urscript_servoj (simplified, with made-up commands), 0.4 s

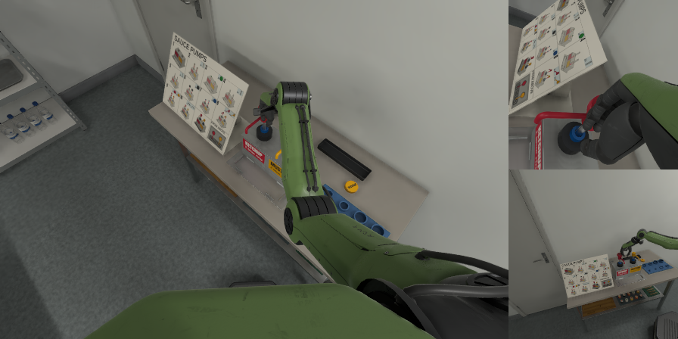R joints 31 -8 77 -71 -8, 646 -67 276, 0 3 -100, 98 19 1, 15, tips 15 33 124, 23 60 126, 7 68 128, -10 40 66. Torso joints 920. Base. Camera 116 -3 878, 50 -2 -87, -4 -100 0
servoj([0.5397, -0.1427, 1.3426, -1.2430, -0.1470])
rq_move(214)
set_thumb([0.015, 0.033, 0.124])
set_index([0.023, 0.060, 0.126])
set_middle([0.007, 0.068, 0.128])
set_ring([-0.010, 0.040, 0.066])
set_torso([0.920])
set_base([0.000, 0.000, 0.0000])

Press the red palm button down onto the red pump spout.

servoj([0.6853, -0.1317, 1.1545, -1.2020, -0.1318])
rq_move(223)
set_middle([0.007, 0.061, 0.126])
set_base([0.000, 0.000, -0.0001])
